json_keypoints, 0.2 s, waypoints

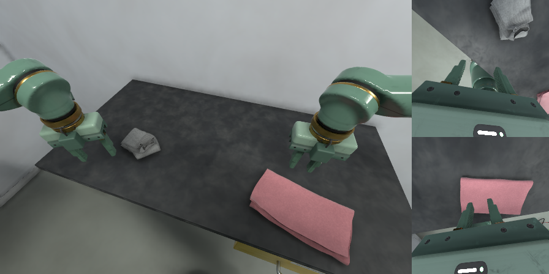R 384 -243 986, 0 -1 -100, -30 -95 1, 32. L 419 291 985, 3 -3 -100, 22 -97 4, 65. Base. Head 0 49. Camera 145 0 1366, 66 0 -75, 0 -100 0
{"right": {"points": [384.3, -242.0, 1105.8, 391.9, -218.6, 985.5, 376.4, -267.8, 986.1]}, "left": {"points": [415.5, 295.2, 1104.8, 428.0, 250.2, 986.5, 409.2, 332.5, 983.4]}, "base": [0.0, 0.0, 0.000], "head": [0.002, 0.852]}

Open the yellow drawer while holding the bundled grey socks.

{"right": {"points": [386.0, -242.1, 1105.1, 393.3, -218.7, 984.8, 377.9, -267.9, 985.3]}, "left": {"points": [483.5, 309.0, 1086.0, 489.5, 248.0, 972.3, 489.9, 343.2, 961.6]}, "head": [0.003, 0.852]}
